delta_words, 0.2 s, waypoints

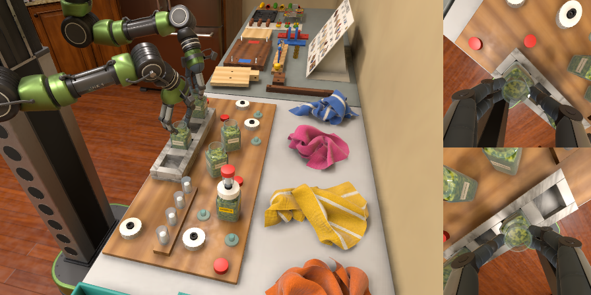R -146 531 778, 0 100 -1, -69 -1 -73, 36, tips 0 -27 145, 12 26 147, -12 26 146. L -101 512 950, 1 100 0, 42 0 -91, 36, tips 0 26 146, 12 -27 146, -12 -27 146. Base. Camera 650, -2 63 78, 100 3 0

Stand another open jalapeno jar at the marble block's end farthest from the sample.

R up 1 close 15t500514496i500487497m500488497 L down 7 tipaway 0 close 15t500486496i500511497m500511497 B500500500
